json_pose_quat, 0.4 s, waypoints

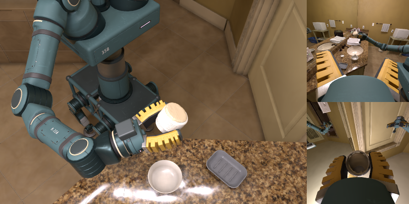R 654 -301 375, 44 85 27, -89 46 0, 49. L 540 194 470, 18 -98 -7, -98 -18 -11, 87. Camera 834 -550 890, -39 42 -82, 72 70 2
{"right": {"position": [0.654, -0.301, 0.375], "rotation": [0.681, -0.314, 0.517, 0.413], "gripper": 0.049}, "left": {"position": [0.540, 0.194, 0.470], "rotation": [0.406, 0.537, -0.497, 0.547], "gripper": 0.087}}

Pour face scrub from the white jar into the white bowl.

{"right": {"position": [0.655, -0.300, 0.255], "rotation": [0.683, -0.312, 0.516, 0.413], "gripper": 0.040}, "left": {"position": [0.540, 0.195, 0.470]}}
